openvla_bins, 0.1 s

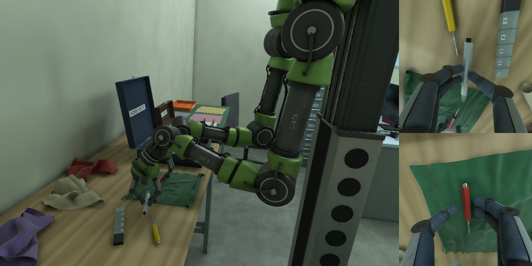R -169 179 1069, -11 94 31, 98 16 -13, 29, tips 0 -24 145, 12 23 146, -12 23 147. L -178 225 838, -3 95 31, -100 -1 -8, 8, tips 0 13 145, 12 -12 146, -12 -12 147. Base. Camera 1356, 5 -95 -31

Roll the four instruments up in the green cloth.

128 126 127 127 128 128 60 128 128 128 128 128 128 128 128 128 128 127 131 128 129 128 0 128 128 128 128 128 128 128 128 128 128 128 128
